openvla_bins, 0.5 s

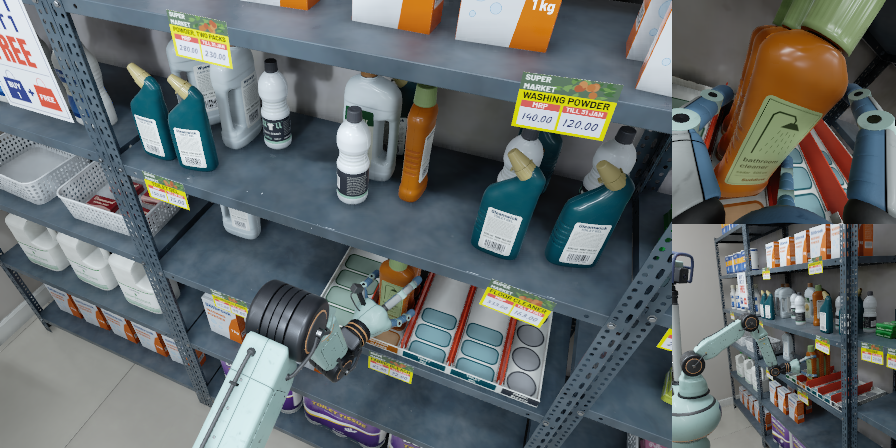R 154 159 1181, 65 -53 55, 76 47 -45, 131, tips 0 -69 146, 64 40 148, -63 42 148. Base. Camera 1071, 0 -72 -69

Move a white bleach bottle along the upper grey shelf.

125 131 125 128 128 128 249 128 128 128 131 129 127 125 127 127 128 128 128
